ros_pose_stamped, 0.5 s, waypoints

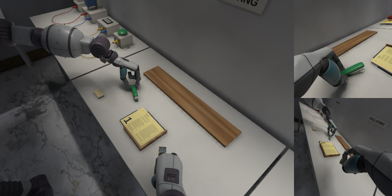R 510 -322 902, 14 12 -98, 75 64 18, 0, tips 44 96 117, 40 136 150, 8 50 80. L 710 146 809, -10 -34 -94, -93 37 -3, 6, tips 22 -39 153, 24 -76 155, 9 -55 78. Base. Camera 366 -424 1453, 41 53 -75, 79 -61 0
right_pose: {position: {x: 0.5104, y: -0.3223, z: 0.9016}, orientation: {x: 0.418, y: 0.904, z: 0.083, w: 0.036}}
right_gripper: {position: 0.0000}
right_thumb: {thumb_x: 0.0439, thumb_y: 0.0958, thumb_z: 0.1170}
right_index: {index_x: 0.0400, index_y: 0.1360, index_z: 0.1496}
right_middle: {middle_x: 0.0077, middle_y: 0.0498, middle_z: 0.0800}
left_pose: {position: {x: 0.7101, y: 0.1463, z: 0.8088}, orientation: {x: 0.550, y: -0.815, z: 0.113, w: 0.139}}
left_gripper: {position: 0.0063}
left_thumb: {thumb_x: 0.0223, thumb_y: -0.0389, thumb_z: 0.1534}
left_index: {index_x: 0.0236, index_y: -0.0757, index_z: 0.1550}
left_middle: {middle_x: 0.0089, middle_y: -0.0554, middle_z: 0.0783}
base: {forward: 0.0000, left: 0.0000, turn_left: 0.000}

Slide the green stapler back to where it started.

right_pose: {position: {x: 0.5106, y: -0.3223, z: 0.9018}, orientation: {x: 0.418, y: 0.904, z: 0.082, w: 0.036}}
right_thumb: {thumb_x: 0.0438, thumb_y: 0.0957, thumb_z: 0.1171}
right_index: {index_x: 0.0400, index_y: 0.1361, index_z: 0.1496}
right_middle: {middle_x: 0.0076, middle_y: 0.0494, middle_z: 0.0807}
left_pose: {position: {x: 0.7101, y: 0.1464, z: 0.8090}, orientation: {x: 0.551, y: -0.815, z: 0.113, w: 0.138}}
left_gripper: {position: 0.0096}
left_thumb: {thumb_x: 0.0221, thumb_y: -0.0362, thumb_z: 0.1534}
left_index: {index_x: 0.0235, index_y: -0.0778, index_z: 0.1551}
left_middle: {middle_x: 0.0089, middle_y: -0.0554, middle_z: 0.0782}
